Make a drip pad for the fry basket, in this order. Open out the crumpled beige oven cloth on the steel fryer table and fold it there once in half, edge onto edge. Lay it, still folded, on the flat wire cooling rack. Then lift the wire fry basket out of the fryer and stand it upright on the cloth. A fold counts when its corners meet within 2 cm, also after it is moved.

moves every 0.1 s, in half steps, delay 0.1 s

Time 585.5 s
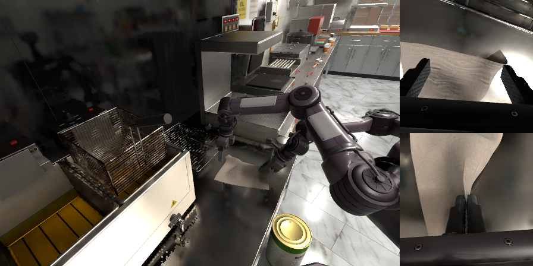C533 R559665417448582524542500591003e669605412 L518657441492600504542499591086e583568395

L497480495
L501494497501502502500
hold
L503498498
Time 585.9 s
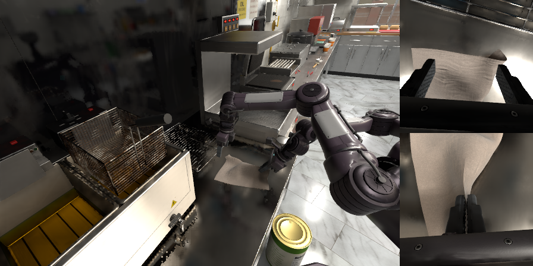C533 R559665416448582524542500591003e669605412 L516652440488599507547500588080e586567394

L503498498500500500495
R503498498 L507508496
R503500498500502500500 L513520495499502498490
R503500498500504500500 L521536492497504495500
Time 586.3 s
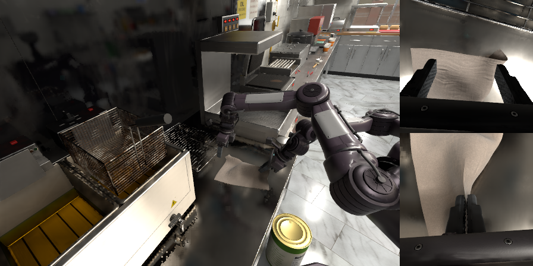C533 R559665416448582524542500591003e669605412 L517654440488599507547500588071e587567395

R502500496500506500500 L527550491496504493500
R502502496500506500500 L526556489497504495500
R502502496500506500500 L525552490498504497500
R504502495 L518542494498502497500
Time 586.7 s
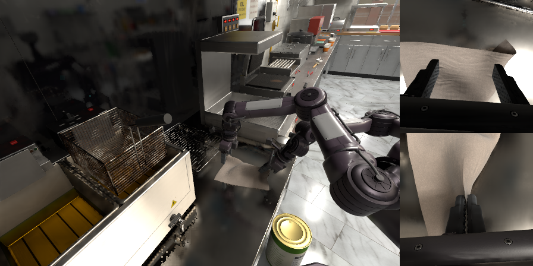C533 R559666416450582526546500589003e668605411 L522665438493600504550500586070e587571396

R504500495501504502500 L510536497
R505502497 L505532497
R505502497500504500500 L503528498500500500497
L501522497
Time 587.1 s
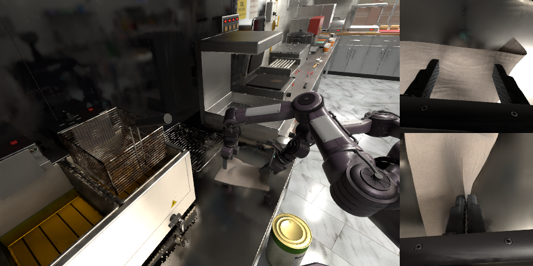C533 R560667416450582528549500587003e668606411 L524673438494600504551500586070e587576397

R503500498500502500500 L501518497500500500487
R503500498 L501510497
R505500497 L502504496500500500482
L501504497
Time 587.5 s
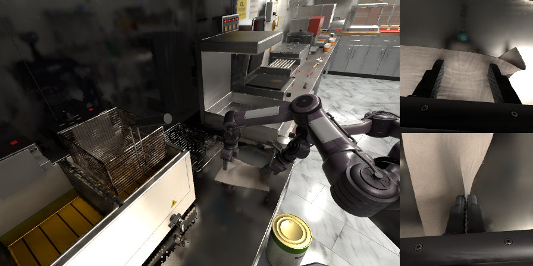C533 R560667416450582528550500587003e668606411 L523676438494600504551499586051e586578398

R503502498 L501504497498500501490
R503502498 L499504498
R505500497 L499504498498500501496
R505500497
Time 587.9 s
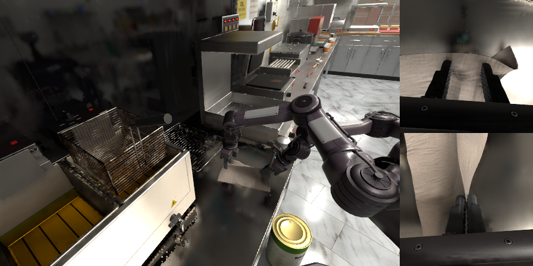C533 R561668415450582528550500587003e668606411 L523676438495600504551499586035e586578398

hold
L500504496
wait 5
L501504497
R502500496
hold
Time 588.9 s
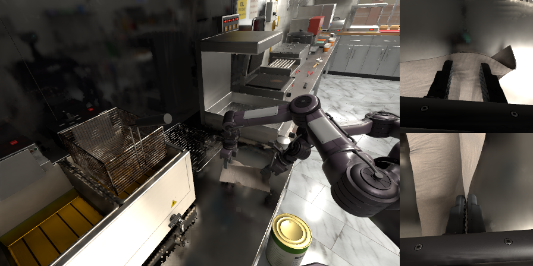C533 R561668415450582528550500587003e669606411 L523676439495600504551499586034e585578398

hold
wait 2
R503498501
R501496502
R500496500
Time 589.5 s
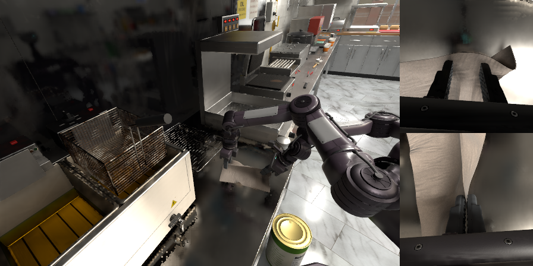C533 R561668415450582528550500587003e669607411 L523676439495600504551499586034e585578398

hold
hold
hold
Le493500500
Le489490497
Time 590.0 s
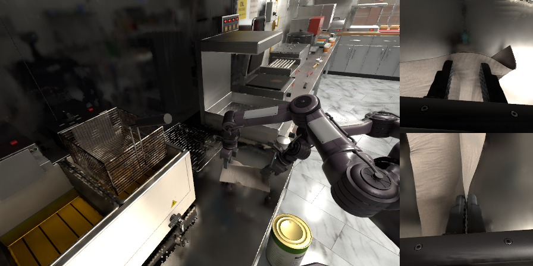C533 R561668415450582528550500587003e669606411 L523676439495600504551499586034e585578398

Le486484496
R502496499
R500490500
R498482501
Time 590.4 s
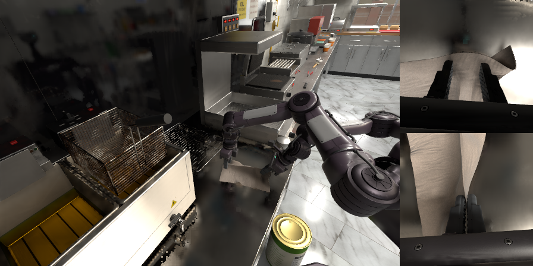C533 R561668415450582528550500587003e669606411 L523676439495600504551499586034e583575397

R494470501
R492462502
R490458506 L501502497
R491464508 L502500496
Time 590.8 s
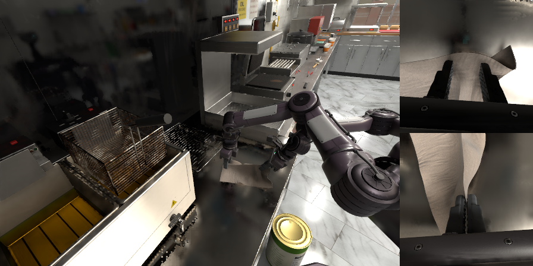C533 R559661416450582528550500587003e667603411 L523676439495600504551499586034e583575397

R491474505 L502494496
R497482502 L504490495497500495500
L509488495493500488500
L512490493487500482500
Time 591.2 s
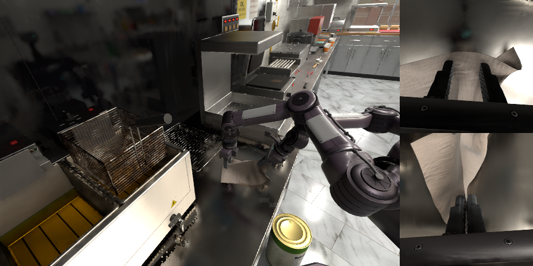C533 R557656417450582528550500587003e665600411 L523675438498600502551500586034e583574397

R502498499 L517496490484500477500
L516500488484500472500
L516498488484500472500
L513496490487500477500
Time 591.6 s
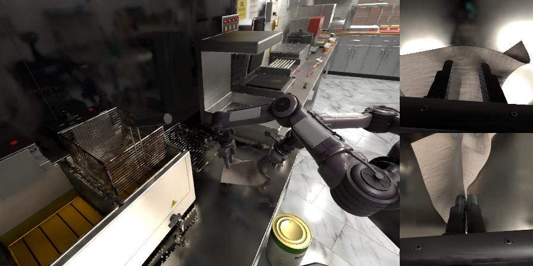C533 R557656417450582528550500587003e665600411 L526675437516598490551500586034e568576395

L512496493491500484500
L509496495496500489500
hold
hold
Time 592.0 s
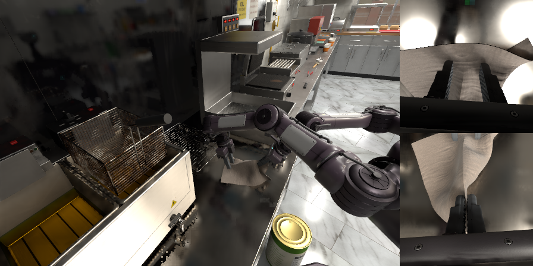C533 R557656417450582528550500587003e665600411 L527674436527595484551500586034e554581391

hold
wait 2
L506498494
hold
L506498494
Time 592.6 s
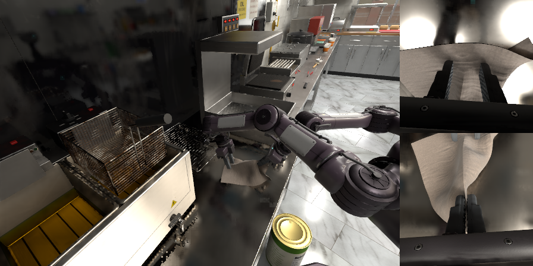C533 R557656417450582528550500587003e665600411 L527674436527595485551499586034e554581390

hold
hold
L508492493500500500522
L513488490
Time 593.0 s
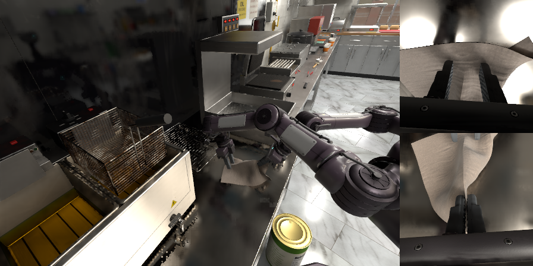C533 R557656417450582528550500587003e665600411 L528674436527595485551500586034e554581391

L522484485
L528484481
L529490479
L527500480
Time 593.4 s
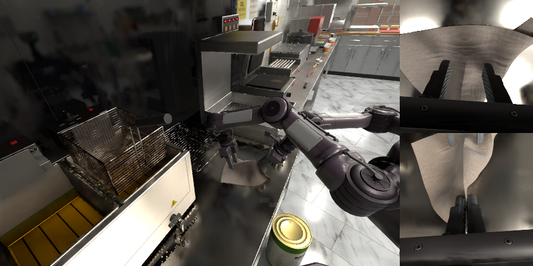C533 R557656417450582528550500587003e665600411 L532671433527595485551499586049e560576392

L520510486
L513516490498500501494
L508514493
L504508495
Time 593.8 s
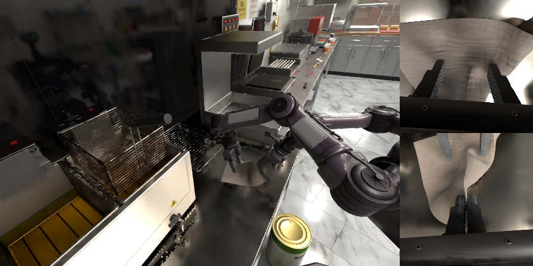C533 R557656417450582528550500587003e665600411 L535674431527595484551500586056e566575394

hold
hold
L503498498500500500491
hold
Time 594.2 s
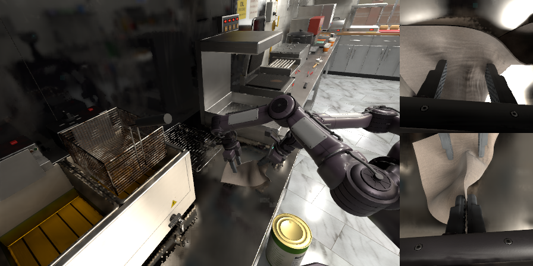C533 R557656417450582528550500587003e665600411 L535675431527595484551500586044e566575394

hold
L502498496500500500492
hold
L503498498501500502492
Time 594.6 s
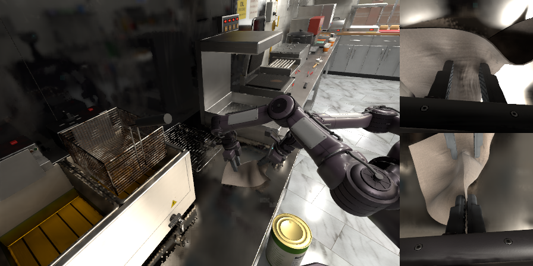C533 R557656417450582528550500587003e665600411 L535675431527595484551500586033e566575394

hold
L503498498500500500500
L502500496
L502500496500500500490
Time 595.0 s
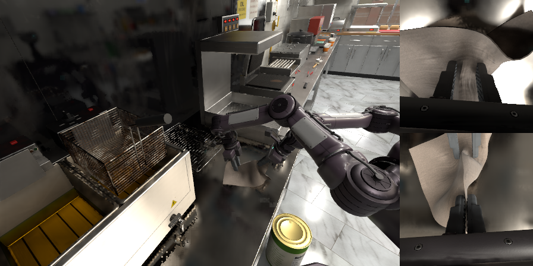C533 R557656417450582528550500587003e665600411 L535675431527595484551500586025e566575394

hold
hold
hold
L502498496500500500495
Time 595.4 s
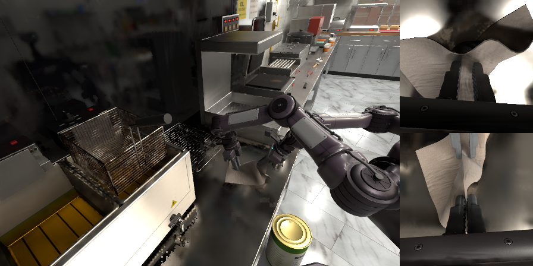C533 R557656417450582528550500587003e665600411 L535675431527595484551500586016e566575394

hold
L502500496
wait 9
R509502495
R514506492
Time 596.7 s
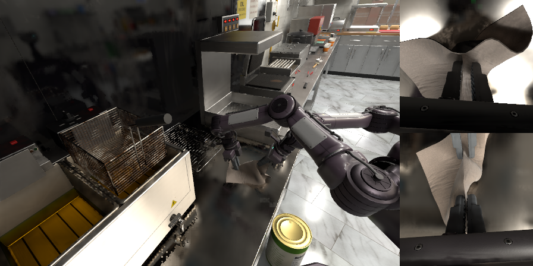C533 R557656417450582528550500587003e665600411 L535675431527595484551500586012e566575394

R521514488
R525520483
R527526482
R528528484
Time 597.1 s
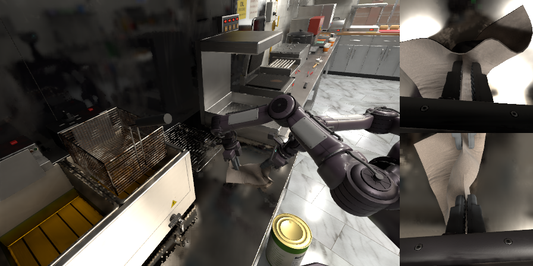C533 R561659415450582528550500587003e668602412 L535675431527595484551500586012e566575394

R524532486
R521532488
R515530489
R512530493
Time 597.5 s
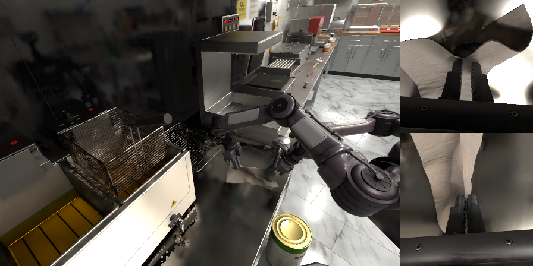C533 R565666413450582528550500587003e672606413 L535675430527595484551500586012e566575394

R510522494
R509514495
hold
hold
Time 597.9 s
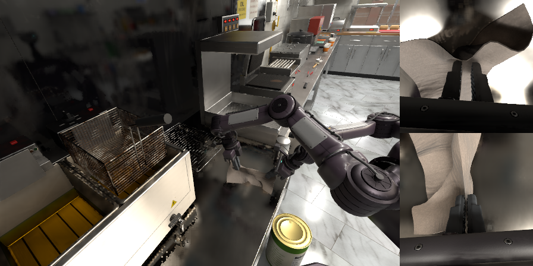C533 R567671412450582529550500587003e674609413 L536675430527595484551500586012e566575394

hold
L499500498503500505504
L499500498505500509508
L497496499507500512500
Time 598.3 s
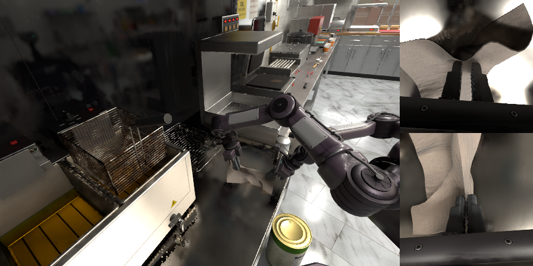C533 R567672412450582529550500587003e674609413 L536675430527595485551500586012e567575394

L497492499510500517506
L499490498512500521500
L501488497512500521500
L501490497510500517500e544490500
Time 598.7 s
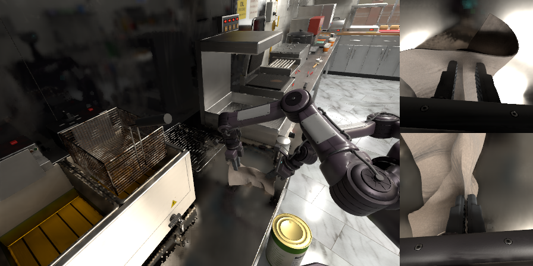C533 R567672412450582528550500587003e674609413 L535674431515598491551500586023e579572396

L498492497508500514500e531492498
L499494498505500509500
hold
L501498497
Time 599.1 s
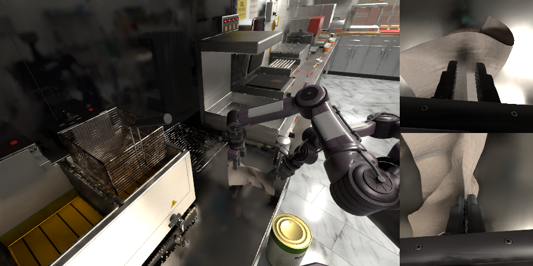C533 R567672412450582528550500587003e674609413 L534672430505600498551499586023e588569395

hold
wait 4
L500498500
hold
L502498499
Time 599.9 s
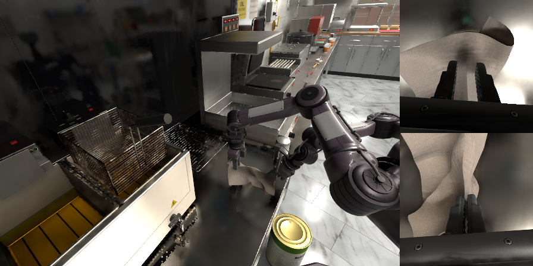C533 R567672412450582528550500587003e674609413 L534672430505600498551500586023e588569395

hold
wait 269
L503496498501500502514
L503496498504500502528
L502494499509500504500
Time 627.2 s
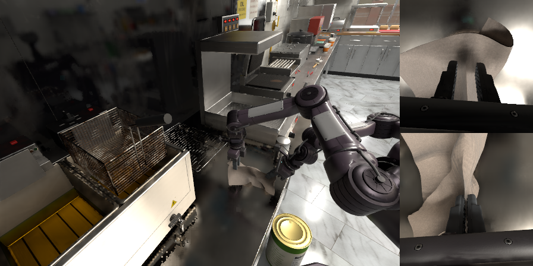C533 R567672412450582528550500587003e674609413 L534672431505600498551500586023e588569395

L503494501512500505535
L504494500514500504500
L503494498514498504500
L502494499509498504500
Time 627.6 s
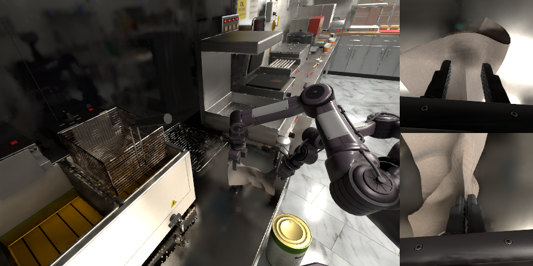C533 R567672412450582528550500587003e674609413 L534671431502600506551494586046e592568395

L502496499505500501500
L502504499
L502510499
L503516498
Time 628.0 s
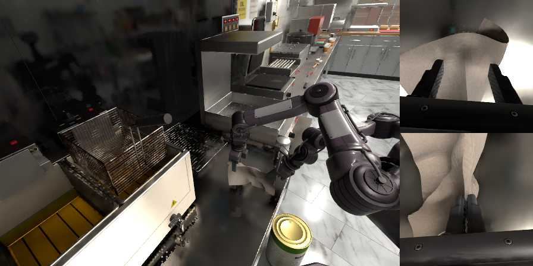C533 R567672412450582528550500587003e674609413 L534671431501599511550490586058e594568394

L503518498501500502491
L503516498
L503510498
hold
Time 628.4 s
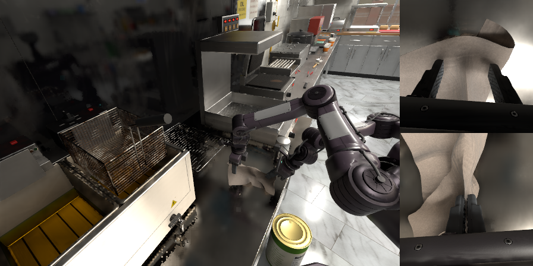C533 R567672412450582528550500587003e674609413 L534675431500599511551490586058e594570395

hold
R502500499 L502502499502500499490
L502502499502500499490
hold
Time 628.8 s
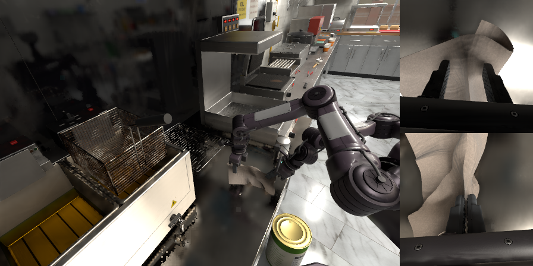C533 R567672412450582528550500587003e674609413 L534676431500599511551491586040e594570395

L503502498500500500500
L502502499500500500490
L502502499500500500490
L502502499500500500503
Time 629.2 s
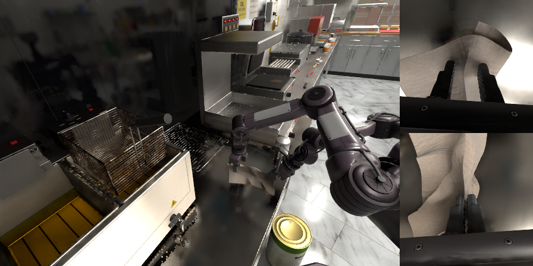C533 R567672412450582528550500587003e674609413 L534676431500599511551491586030e593570395

hold
L503502498502500499500
L503502498502500499492
hold
L501502497500500500490
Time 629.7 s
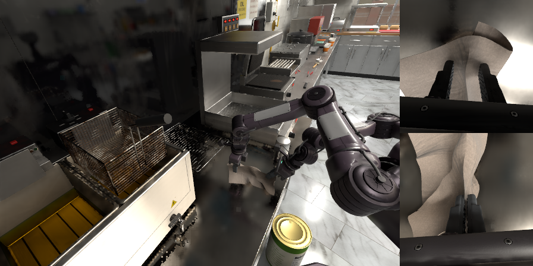C533 R567672412450582528550500587003e674609413 L534676431500599511551490586032e593570395

L501502497500500500490
L501502497500500500490
L503502498
L503502498500500500490
L503502498500500500490
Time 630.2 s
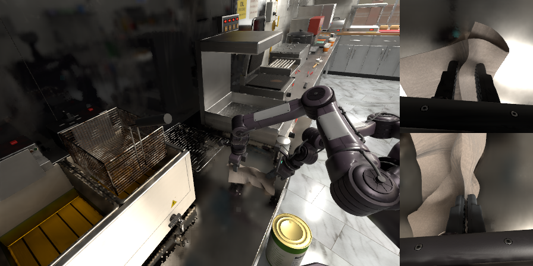C533 R567672412450582528550500587003e674609413 L534676431500599511551491586023e593570395

L502502499502500499490
hold
hold
hold
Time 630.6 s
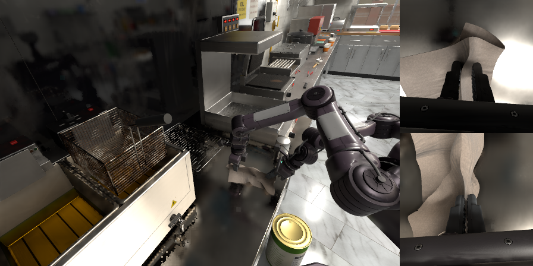C533 R567672412450582528550500587003e674609413 L534676431500599512551490586014e593570395

hold
L502502496498500501503
hold
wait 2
L503502498500500500497
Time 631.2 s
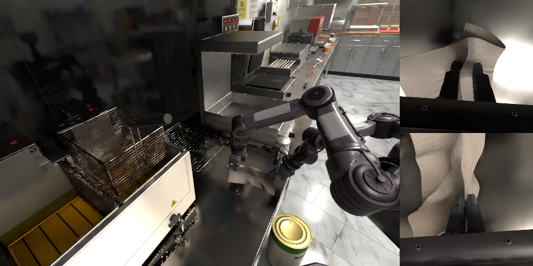C533 R567672412450582528550500587003e674609413 L534676431500599511551490586017e593570395

hold
hold
hold
hold
